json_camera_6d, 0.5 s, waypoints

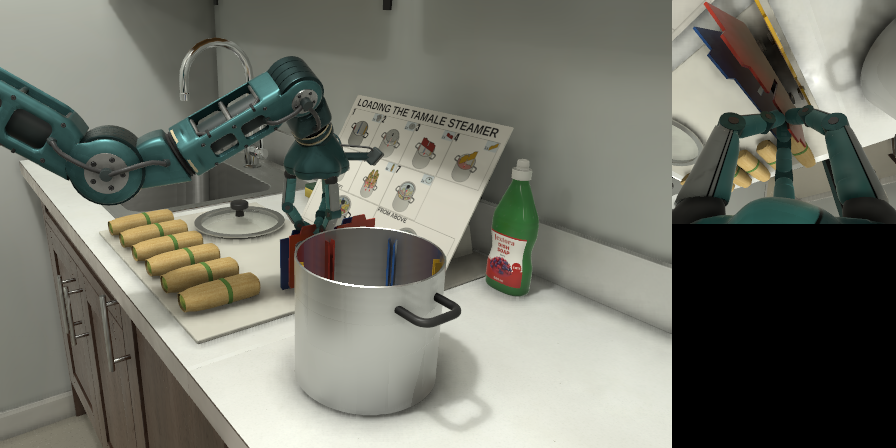R -32 9 941, -2 94 35, -41 31 -86, 0, tips 0 -8 148, 9 5 149, -6 4 148. Camera 449, 2 -94 -35
{"arm": {"position": [-0.032, 0.009, 0.941], "rotation": [0.911, 0.161, -0.380, -0.412, 0.310, -0.856], "gripper": 0.000, "thumb": [0.000, -0.008, 0.148], "index": [0.009, 0.005, 0.149], "middle": [-0.006, 0.004, 0.148]}}

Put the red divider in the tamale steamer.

{"arm": {"position": [-0.022, -0.084, 0.904], "rotation": [0.969, 0.068, -0.235, -0.245, 0.311, -0.918], "gripper": 0.000, "thumb": [0.000, 0.002, 0.142], "index": [-0.010, -0.006, 0.136], "middle": [0.010, -0.006, 0.135]}}
